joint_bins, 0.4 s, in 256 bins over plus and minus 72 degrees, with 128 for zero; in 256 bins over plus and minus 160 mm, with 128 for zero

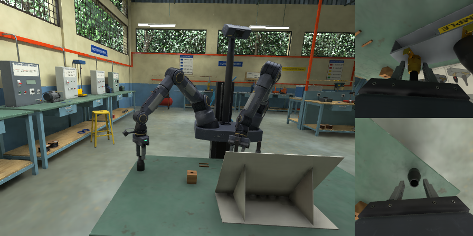R joints 25 48 -32 80 14 43 -6, 418 -550 86, 0 0 -100, -74 -67 0, 50. L joints -25 55 2 123 -139 24 -51, 413 -19 99, 41 -25 -88, 52 86 0, 48. Torso joints 589. Base. Camera 1428 -295 515, -98 -5 -19, -6 100 3

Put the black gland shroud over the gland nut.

128 128 128 128 128 128 128 0 128 128 128 128 128 128 128 111 128 128 128 128
